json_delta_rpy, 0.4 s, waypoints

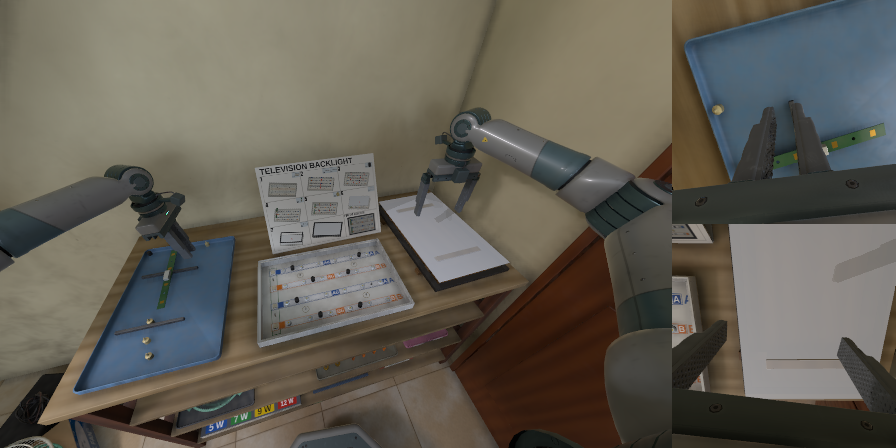R 660 -414 174, 0 0 -100, 0 -100 0, 128. L 675 386 78, 0 -11 -99, -100 -2 1, 19. Base. Camera 140 -12 610, 75 -10 -66, -14 -99 0

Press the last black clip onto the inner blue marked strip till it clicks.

{"right": {"position": {"x": 0.1, "y": 0.0, "z": 0.0}, "rotation": {"roll": 0.1, "pitch": 0.0, "yaw": 0.0}}, "left": {"position": {"x": 60.4, "y": 144.1, "z": -1.5}, "rotation": {"roll": 5.2, "pitch": -0.4, "yaw": 4.7}}}
